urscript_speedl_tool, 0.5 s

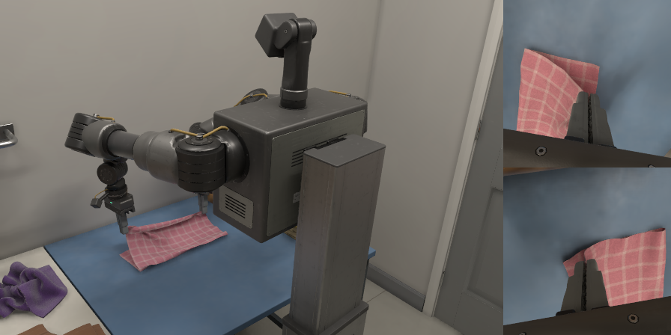R -144 903 1589, 6 99 -16, 70 -15 -70, 2. L -382 863 1372, 11 99 -5, -69 11 72, 2. Base. Camera 1755, 2 41 91, 100 -4 0

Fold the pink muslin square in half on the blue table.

speedl(in_tool([0.000, 0.000, 0.000, 0.00, 0.00, 0.00]), a=5) # right
rq_move(249) # right
speedl(in_tool([-0.001, 0.033, 0.005, -0.07, 0.01, 0.09]), a=5) # left
rq_move(255) # left
set_base([0.000, 0.000, 0.000])
